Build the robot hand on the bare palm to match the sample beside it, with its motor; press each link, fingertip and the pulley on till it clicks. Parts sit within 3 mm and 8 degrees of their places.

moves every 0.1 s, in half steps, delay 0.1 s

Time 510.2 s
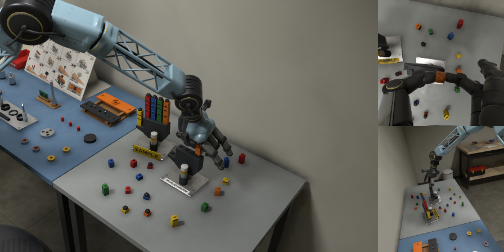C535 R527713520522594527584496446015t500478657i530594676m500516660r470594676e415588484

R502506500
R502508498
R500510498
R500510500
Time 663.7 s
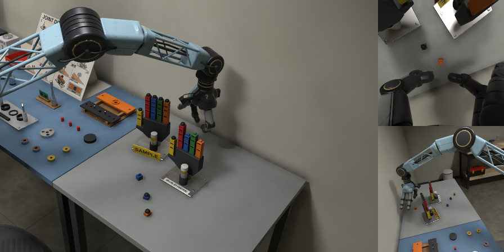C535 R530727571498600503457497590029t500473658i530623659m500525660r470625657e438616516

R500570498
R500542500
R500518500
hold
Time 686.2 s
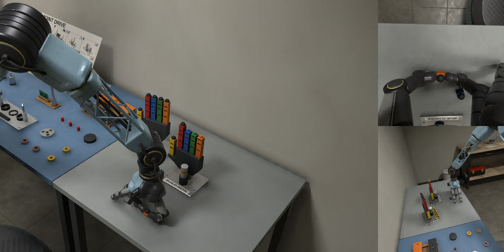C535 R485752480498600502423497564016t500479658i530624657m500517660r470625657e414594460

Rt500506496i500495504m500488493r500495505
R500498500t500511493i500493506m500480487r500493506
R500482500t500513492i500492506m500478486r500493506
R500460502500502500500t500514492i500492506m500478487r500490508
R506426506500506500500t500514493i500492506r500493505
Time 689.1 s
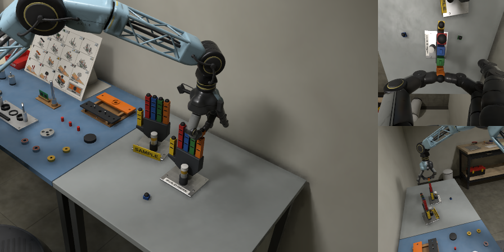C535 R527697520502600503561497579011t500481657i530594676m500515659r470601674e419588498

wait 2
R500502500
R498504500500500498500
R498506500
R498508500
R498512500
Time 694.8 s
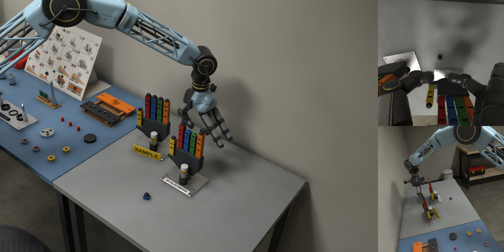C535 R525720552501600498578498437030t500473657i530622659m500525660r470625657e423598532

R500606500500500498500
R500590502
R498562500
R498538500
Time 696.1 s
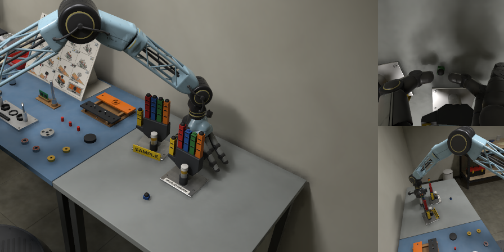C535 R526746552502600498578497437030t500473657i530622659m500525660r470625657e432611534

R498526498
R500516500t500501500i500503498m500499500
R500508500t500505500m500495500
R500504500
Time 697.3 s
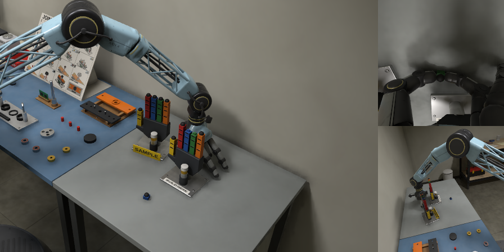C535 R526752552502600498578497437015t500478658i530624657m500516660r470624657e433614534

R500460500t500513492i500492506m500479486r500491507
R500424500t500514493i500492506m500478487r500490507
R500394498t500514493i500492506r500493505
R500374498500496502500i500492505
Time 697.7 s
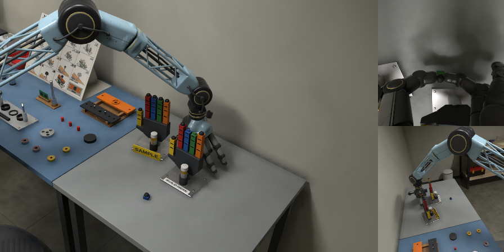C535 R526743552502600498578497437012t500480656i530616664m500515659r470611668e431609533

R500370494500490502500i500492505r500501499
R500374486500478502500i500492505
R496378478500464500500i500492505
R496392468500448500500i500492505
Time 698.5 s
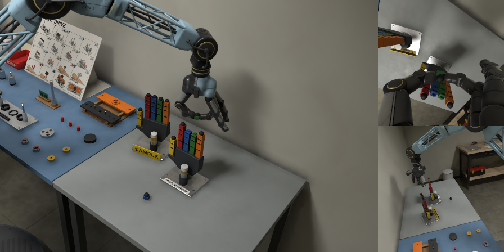C535 R524696543503600500599497484012t500480657i530597675m500515659r470602674e416587520

R494468458500430502500
R496476456500430502500
R496484456500432500500
R494496458500432500500
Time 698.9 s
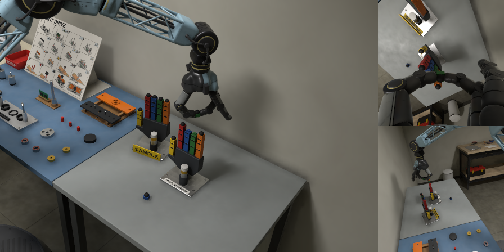C535 R523688534503600501593497536012t500480657i530594676m500515659r470601674e414583510

R494506460500434500500
R496524466500446500500
R496538476500460500500
R498540488500478502500
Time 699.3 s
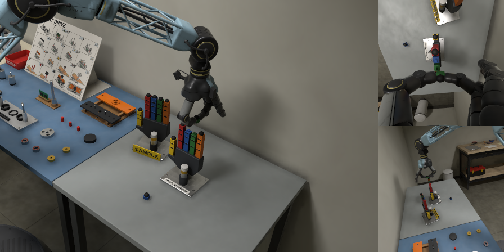C535 R522690525503600502567496575012t500480657i530594676m500515659r470601674e414583501

R500530494
R500518500500500500500
R500508500500500498500
R500502500
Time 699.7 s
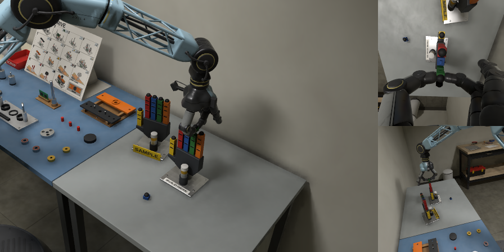C535 R522697524501600503559497581012t500480657i530594676m500515659r470601674e416585499

hold
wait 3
R500502500
R500504500502502500500
R500506500502502498500
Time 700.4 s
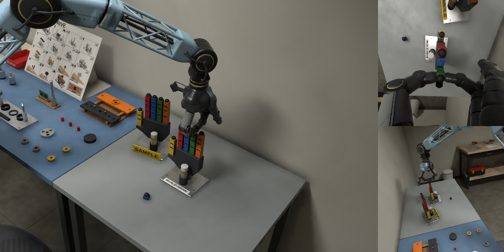C535 R522697524502600503559497581012t500480657i530594676m500515659r470601674e416585499

R500508498
R500510500
R500512500
R500514500
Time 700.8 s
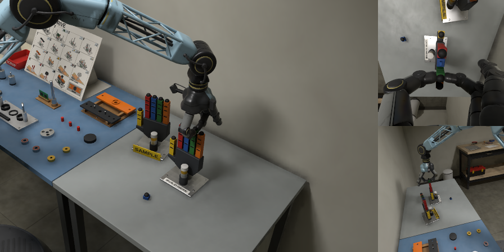C535 R522699524503600504559495580012t500480657i530594676m500515659r470601674e416585499

R500516500
R500520500
R500522500
R500524500
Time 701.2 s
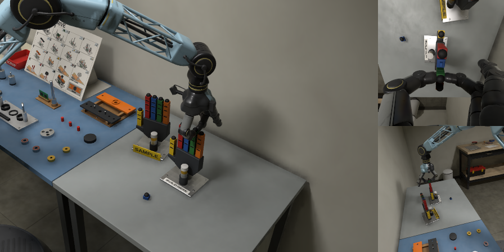C535 R522700524503600504559495580012t500480656i530594676m500515658r470601674e416585499

R502500500
R500500500
hold
hold
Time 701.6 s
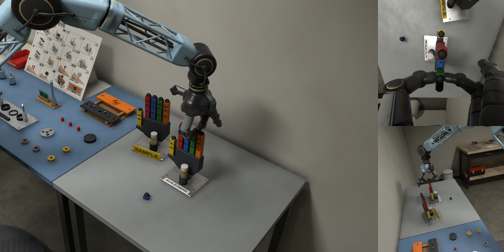C535 R522700524503600503559495580012t500480656i530594676m500515659r470601674e416585499

hold
hold
R500500500
R500496500
hold
R500496500
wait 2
R500496500t500507497m500488494r500503498
Rt500500499m500499500r500501500
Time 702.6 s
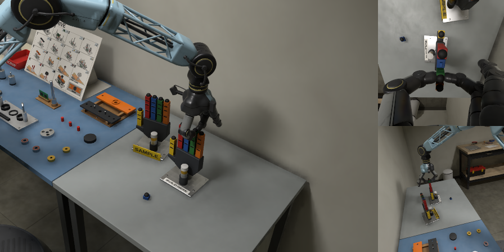C535 R522700524503600504559495580012t500480657i530594676m500515659r470601674e416585499

R500496500t500499500m500501500
hold
Rt500499499m500500499
R498498500i500502499m500501499
Rt500495500i500507497m500506499r500505497
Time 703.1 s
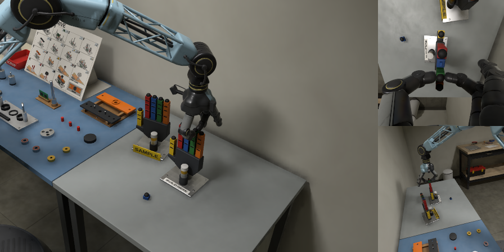C535 R522699524503600504559495580016t500478657i530594676m500517660r470602674e416585499

Rt500493501i500516491m500509499r500513491
Rt500495501i500517491m500507500r500515489
Rt500498501i500516490m500503501r500510492
R500498500i500514490r500511491
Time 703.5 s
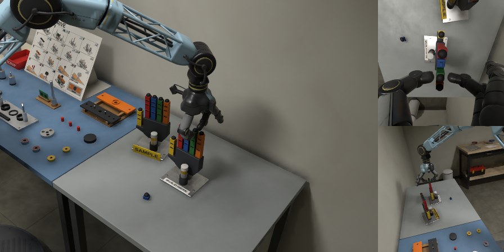C535 R522699524503600504559495580029t500473657i530610668m500525659r470614666e416585499

R500484500i500511491r500509493
R498468498500506500500i500508493
R490460494500522500500i500505496r500504497
R480464488500540502500
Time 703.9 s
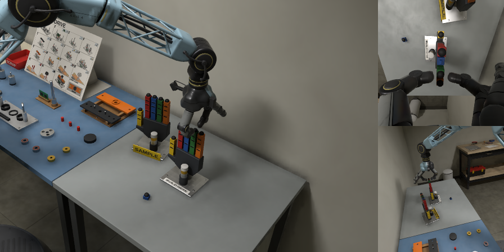C535 R521695523503600503562495578029t500473658i530623658m500525660r470624658e415584499

R474474484500554502500
R470484480500562500500
R468496480500564500500
R468502478500564502500
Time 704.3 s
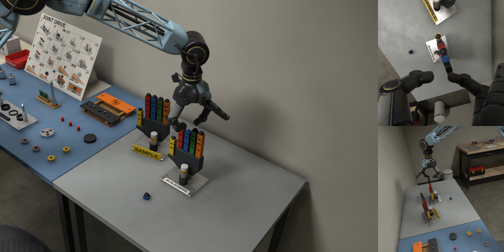C535 R516690520504600502588495546029t500473658i530625657m500525660r470624658e408578502

R468506480500566502500
R468510478500566500500
R468516480500564500500
R468522478500564502500
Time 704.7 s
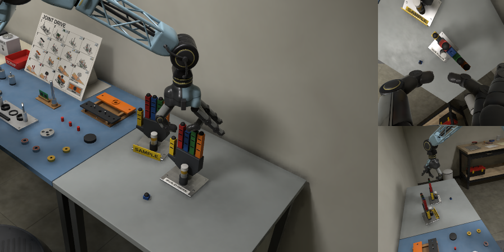C535 R509692515505600500600495499029t500473658i530625657m500525660r470624658e403574506

R470528480500566502500
R470532480500566502500
R470538480500564500500
R468546478498564500500
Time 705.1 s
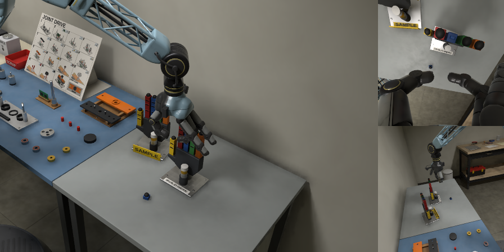C535 R502698511503600499587497452029t500473658i530625657m500525660r470624658e400572509

R468552478500566500500
R468558480500566500500
R470564478500564502500
R468568478500564502500
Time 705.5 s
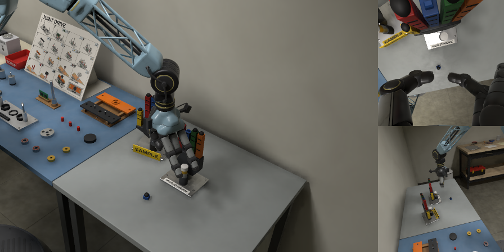C535 R495710506502600497554497416029t500473658i530625657m500525660r470624658e401573513

R468572478500564500500
R470576480500566498500
R470580480500566500500
R470584480500562500500
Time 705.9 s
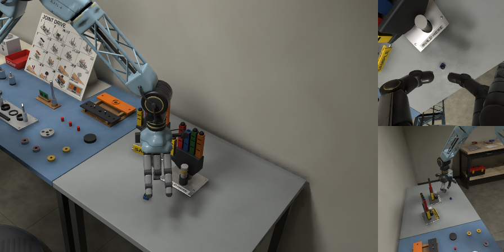C535 R489726502500600498508498400029t500473658i530625657m500525660r470624658e405577518

R472578480500556500500e532528510
R476566484500546500500e530526506
R484550490500528500500e522522504
R492534496500514498500e516516504
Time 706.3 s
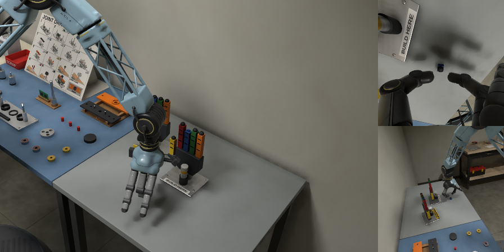C535 R484742498499600498470498405029t500473658i530625657m500525660r470624658e413583520

R498516500e508508502
Re502502500
hold
hold
hold
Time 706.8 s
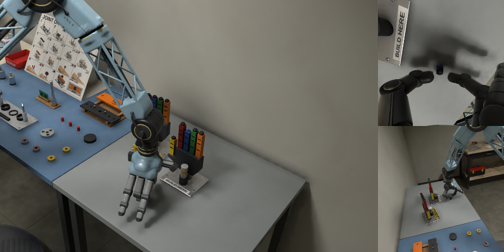C535 R483745498499600498466498406029t500473658i530625657m500525660r470624658e415585521

R500506502
R500514504
R500524504
R500530502
R500526500
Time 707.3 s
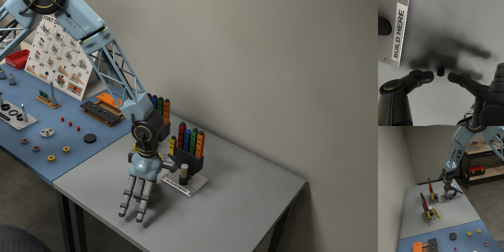C535 R483748498499600498466498406029t500473658i530625657m500525660r470624658e416587521

R500516498t500502500m500498500
R500508498t500505500m500495500
R500504500
Rt500504500m500495500
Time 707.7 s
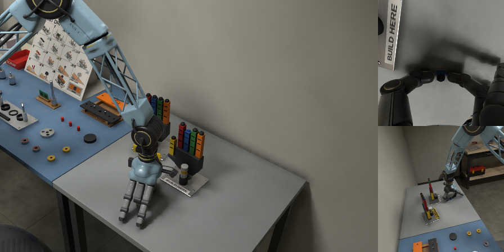C535 R483752498499600498466498406026t500474658i530625657m500523660r470624658e419589521

Rt500503500m500495500
Rt500503500m500495500
Rt500503500m500495500
Rt500501499m500497498
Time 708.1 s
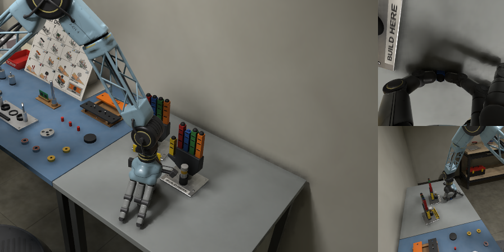C535 R483752498499600498466498406016t500478658i530625657m500517660r470624658e419589521

Rt500506496i500496503m500488493r500498502
R500498500t500511493i500493506m500480487r500494505
R502484502498496502500t500513492i500493506m500478486r500491508
R504464504498488500500t500514493i500492506m500478487r500491507
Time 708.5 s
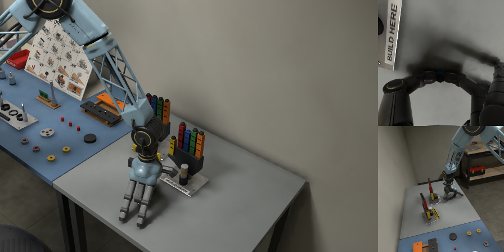C535 R483751498499600498467498406012t500480656i530620661m500515658r470620661e419589521

R512434510500470500500i500492506m500478488r500492506
R518410516500454500500i500492506r500494504
R524396520500446500500i500492505r500497502
R526394524500442502500i500492505m500478487
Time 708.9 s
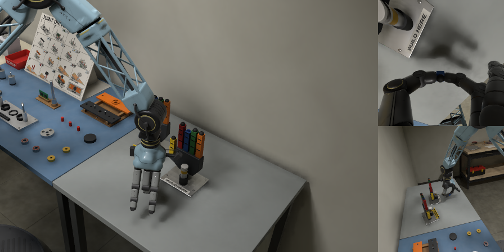C535 R486736501500600497491497400011t500480657i530611668m500515659r470607671e412583520

R526396522500438502500i500493504
R526398522500436502500i500493504
R526402524500436500500
R528406524500434500500i500495503
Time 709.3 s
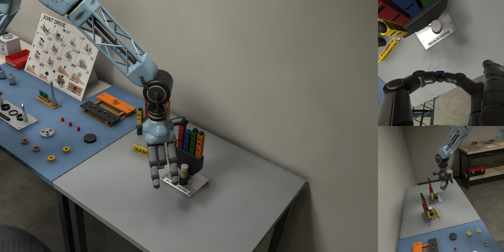C535 R491714506501600497537497407011t500480657i530602673m500515659r470605672e402574517

R528412526500432500500
R528416524500432502500
R528424526500432502500
R530434524500432500500
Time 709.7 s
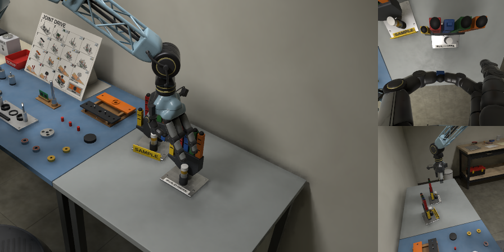C535 R497695511502600498578497437011t500480657i530599675m500515659r470605672e396569513

R528446526500432500500
R528454524500432500500
R528462526500432500500
R528470524500434500500
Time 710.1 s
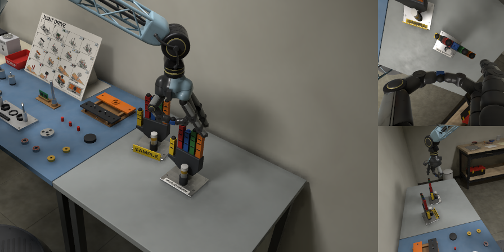C535 R504684516504600499599496483011t500480657i530598675m500515659r470605672e395569509

R528480524500432500500
R528488524500432500500
R528496524500432500500e528518478
R528504524500432500500e532522478
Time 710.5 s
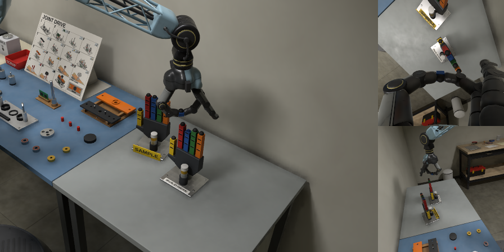C535 R509680522503600500594497534011t500480657i530598675m500515659r470605672e399571507

R528520524502434500500
R526534524502438500500
R520558518500452500500
R514574510500470500500
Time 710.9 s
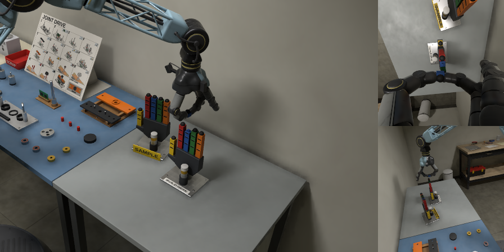C535 R515685527502600502568497573011t500480657i530598675m500515659r470605672e406576503

R506562506500486498500
R500536502
R498516500
R500510500
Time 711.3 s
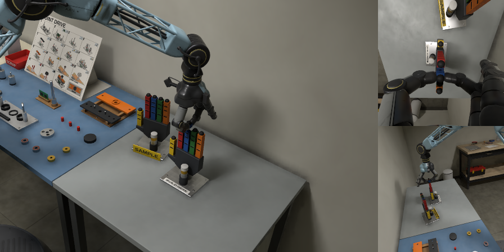C535 R516696528502600502561497579011t500480657i530598675m500515659r470605672e412581502

hold
R498500500
hold
hold
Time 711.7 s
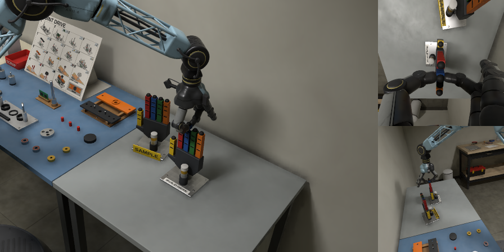C535 R516697528503600503561496579011t500480657i530598675m500515659r470605672e412581502

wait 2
R500502500
R500504500502502500500
R500508500
R500510500
